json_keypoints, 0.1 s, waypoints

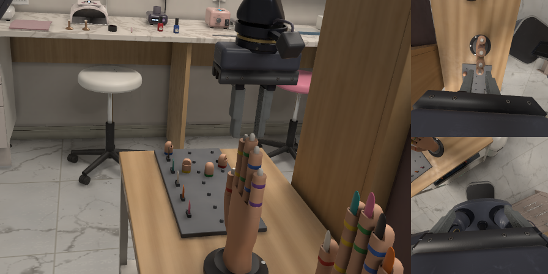R 287 -2 443, 0 0 -100, 0 -100 0, 110. L 526 291 235, 0 0 -100, -92 -39 0, 26. Camera 552 -333 493, -12 90 -41, 98 18 9
{"right": {"points": [287.4, -1.9, 563.3, 287.1, 62.9, 443.2, 287.1, -67.1, 443.3]}, "left": {"points": [525.7, 291.4, 354.8, 505.1, 282.3, 234.7, 547.2, 299.9, 234.8]}}

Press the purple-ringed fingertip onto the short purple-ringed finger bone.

{"right": {"points": [287.1, -1.6, 563.3, 286.9, 63.3, 443.3, 286.9, -66.7, 443.4]}, "left": {"points": [532.4, 312.9, 364.8, 508.5, 304.2, 244.8, 556.4, 320.9, 244.8]}}
